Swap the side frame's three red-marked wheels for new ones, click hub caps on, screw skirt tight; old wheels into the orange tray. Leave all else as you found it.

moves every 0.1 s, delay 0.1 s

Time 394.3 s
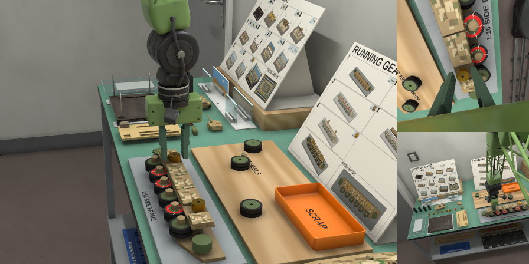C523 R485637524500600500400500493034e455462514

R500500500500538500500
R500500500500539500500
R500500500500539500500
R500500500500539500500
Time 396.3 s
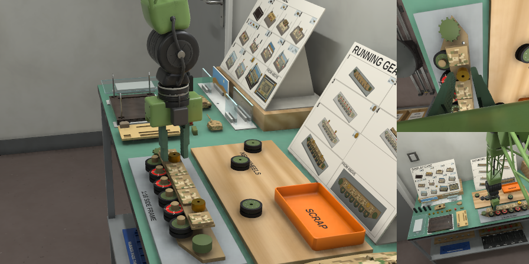C523 R485636524500600500596500528034e455462514

R500500500500539500500
R500500500500538500500
R500500500500538500500
R500500500500539500500
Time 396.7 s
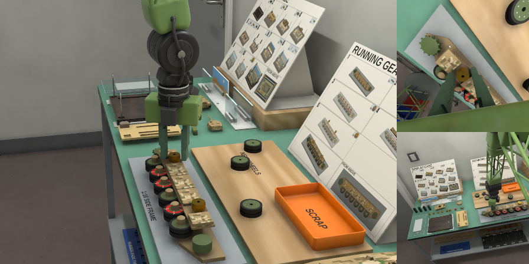C523 R485636524500600500593500463034e455462514

R500500500500539500500
R500500500500539500500
R500500500500536500500
R500500500500522500500
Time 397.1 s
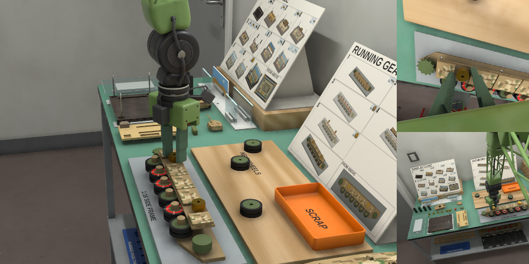C523 R485636524500600500556500417034e455462514

hold
R500500500500501500500
hold
R500500500500498500466
R500500500500491500500
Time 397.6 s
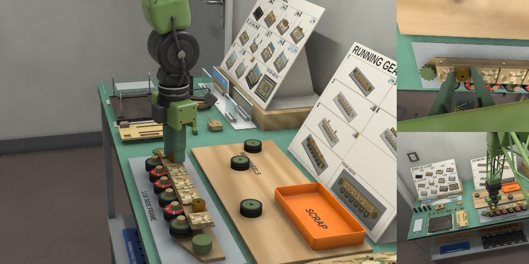C523 R485636524500600500551500414034e455462514

R500500500500483500500
R500500500500473500500
R500500500500465500500
R500500500500461500500
